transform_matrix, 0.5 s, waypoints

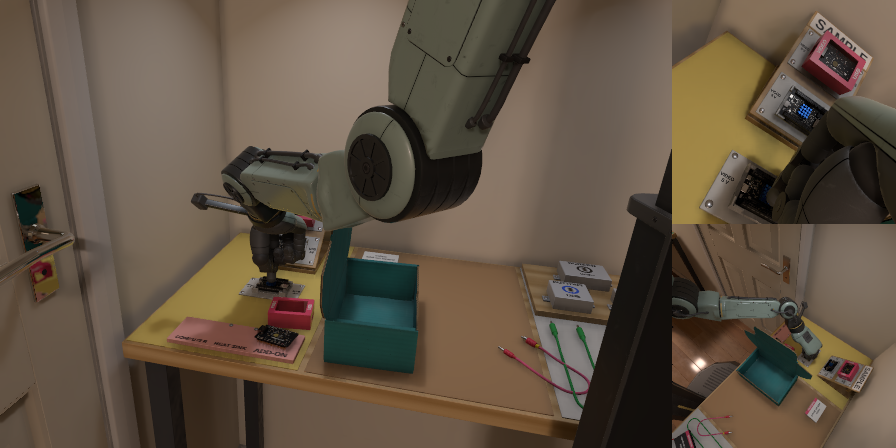R 319 -510 36, 1 0 -100, -32 -95 0, 0, tips 27 52 97, 23 55 148, 8 53 90, -14 48 80. Base. Camera 241 318 472, -4 -93 -37, -100 3 4
matrix: 0.948 -0.318 0.008 0.319 -0.318 -0.948 -0.005 -0.510 0.009 0.002 -1.000 0.036; gripper: 0.000; thumb: 0.027 0.052 0.097; index: 0.023 0.055 0.148; middle: 0.008 0.053 0.090; ring: -0.014 0.048 0.080
base: 0.000 0.000 0.000

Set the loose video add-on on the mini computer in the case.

matrix: 0.948 -0.319 0.001 0.319 -0.319 -0.948 0.000 -0.511 0.001 0.000 -1.000 0.053; thumb: 0.027 0.053 0.096; index: 0.023 0.060 0.150; middle: 0.008 0.052 0.090
